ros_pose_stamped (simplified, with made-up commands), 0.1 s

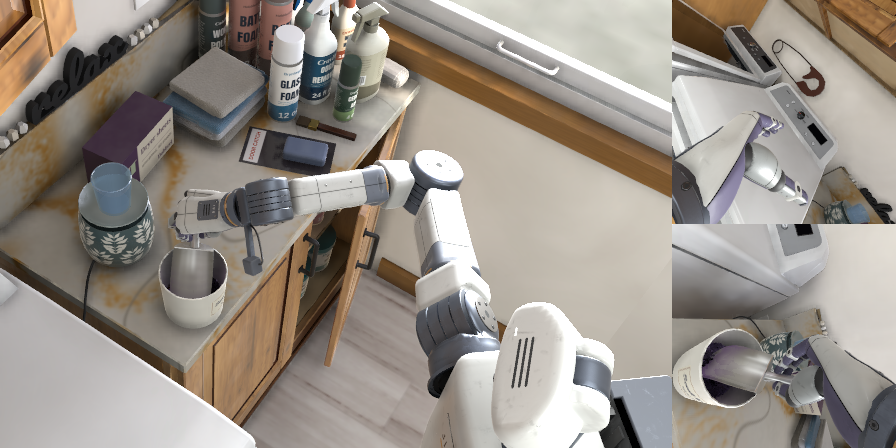R 436 -554 166, 4 -41 -91, 99 -9 9, 10, tips 15 34 124, 24 58 126, 6 60 125, -10 43 55, -22 42 51. L 483 -7 353, 35 -91 -20, -93 -37 5, 96, tips 15 12 123, 21 -106 124, 4 -106 125, -13 -107 122, -28 -104 102. Base. Camera 479 359 1387, -19 -59 -79, -98 16 12
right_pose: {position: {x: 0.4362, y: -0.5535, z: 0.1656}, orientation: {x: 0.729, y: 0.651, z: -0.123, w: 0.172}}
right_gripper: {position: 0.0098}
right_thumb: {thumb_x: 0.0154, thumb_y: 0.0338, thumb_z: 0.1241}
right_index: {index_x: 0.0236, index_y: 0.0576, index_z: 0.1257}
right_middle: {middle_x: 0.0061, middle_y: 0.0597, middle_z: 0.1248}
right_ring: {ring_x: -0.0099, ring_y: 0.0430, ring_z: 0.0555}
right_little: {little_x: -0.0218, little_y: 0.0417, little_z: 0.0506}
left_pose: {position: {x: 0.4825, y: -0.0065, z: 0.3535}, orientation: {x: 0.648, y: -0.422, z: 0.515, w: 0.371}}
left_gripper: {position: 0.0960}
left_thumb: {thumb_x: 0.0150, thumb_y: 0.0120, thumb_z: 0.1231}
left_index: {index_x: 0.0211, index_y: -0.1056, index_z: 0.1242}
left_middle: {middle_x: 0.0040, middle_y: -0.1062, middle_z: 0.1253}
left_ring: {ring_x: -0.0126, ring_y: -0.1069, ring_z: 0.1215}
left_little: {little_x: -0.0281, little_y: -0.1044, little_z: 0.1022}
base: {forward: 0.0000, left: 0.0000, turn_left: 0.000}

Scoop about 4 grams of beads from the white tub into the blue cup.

right_pose: {position: {x: 0.4361, y: -0.5541, z: 0.1631}, orientation: {x: 0.736, y: 0.654, z: -0.094, w: 0.150}}
right_gripper: {position: 0.0000}
right_thumb: {thumb_x: 0.0172, thumb_y: 0.0541, thumb_z: 0.1166}
right_index: {index_x: 0.0222, index_y: 0.0470, index_z: 0.1219}
right_middle: {middle_x: 0.0058, middle_y: 0.0507, middle_z: 0.1208}
right_ring: {ring_x: -0.0101, ring_y: 0.0428, ring_z: 0.0556}
right_little: {little_x: -0.0213, little_y: 0.0413, little_z: 0.0515}
left_pose: {position: {x: 0.4825, y: -0.0064, z: 0.3535}, orientation: {x: 0.648, y: -0.422, z: 0.515, w: 0.371}}
base: {forward: 0.0002, left: 0.0001, turn_left: 0.000}
